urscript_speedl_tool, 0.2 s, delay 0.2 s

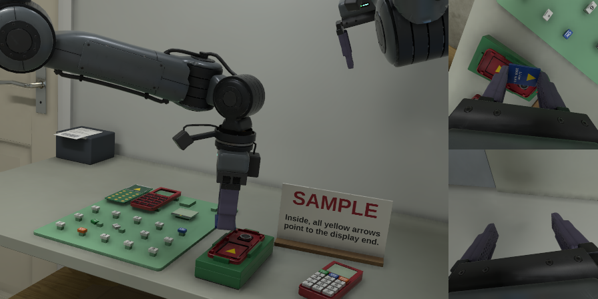R 308 42 1063, 39 91 15, -90 34 28, 94. L 29 327 851, -2 100 1, -2 -1 100, 51. Base. Camera 406, 2 24 97, 100 -8 0

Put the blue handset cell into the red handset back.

speedl(in_tool([0.000, 0.000, 0.000, 0.00, 0.00, 0.00]), a=5) # right
rq_move(0) # right
speedl(in_tool([-0.046, -0.053, 0.025, -0.01, -0.05, 0.70]), a=5) # left
rq_move(135) # left
set_base([0.000, 0.000, 0.00])
